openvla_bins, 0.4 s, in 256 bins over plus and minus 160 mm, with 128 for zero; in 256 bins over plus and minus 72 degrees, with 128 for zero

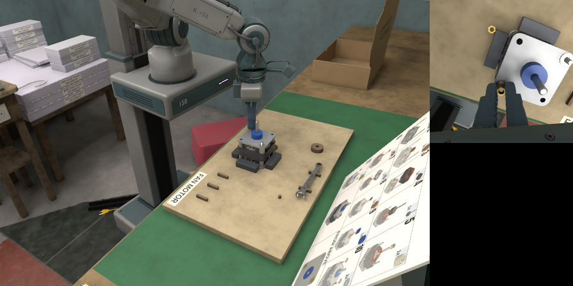R 96 -54 870, 6 84 55, -12 55 -83, 9. Camera 545, -5 -83 -55

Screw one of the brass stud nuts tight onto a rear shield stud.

128 128 128 131 171 157 1
